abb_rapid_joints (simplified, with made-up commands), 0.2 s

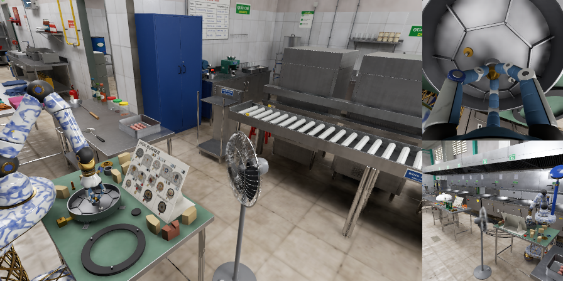R joints 4 34 -42 138 58 26 8, 286 -205 64, 0 0 -100, -24 -97 0, 17, tips 0 -16 146, 16 4 145, -12 11 146. Torso joints 593. Base. Camera -374 -1114 880, 83 35 -44, 40 -92 3
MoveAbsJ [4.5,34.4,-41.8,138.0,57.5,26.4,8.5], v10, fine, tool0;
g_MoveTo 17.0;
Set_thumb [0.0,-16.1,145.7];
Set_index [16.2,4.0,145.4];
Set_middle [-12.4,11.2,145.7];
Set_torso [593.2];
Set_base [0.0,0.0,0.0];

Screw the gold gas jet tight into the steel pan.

MoveAbsJ [4.1,34.4,-42.4,138.1,57.7,26.6,10.2], v20, fine, tool0;
g_MoveTo 2.3;
Set_thumb [1.0,0.9,135.7];
Set_index [-11.7,5.2,131.4];
Set_middle [1.6,-15.8,129.6];
